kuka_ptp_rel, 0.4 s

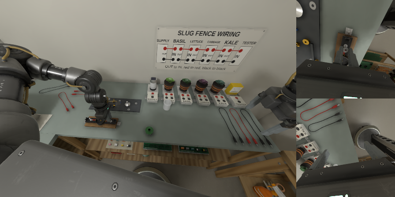R joints 137 50 -126 124 -75 25 -116, 428 -355 270, 0 0 -100, -100 -7 0, 110. L joints 102 52 -123 132 -68 -10 -94, 376 336 67, 0 0 -100, -99 -17 0, 16. Torso joints 774. Base. Camera 126 19 618, 64 16 -75, 24 -97 0

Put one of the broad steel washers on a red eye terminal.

L: PTP_REL {A1 -1.63, A2 -0.31, A3 -0.12, A4 -1.00, A5 0.74, A6 -1.25, A7 -0.76}
L: GRIP(12.6)
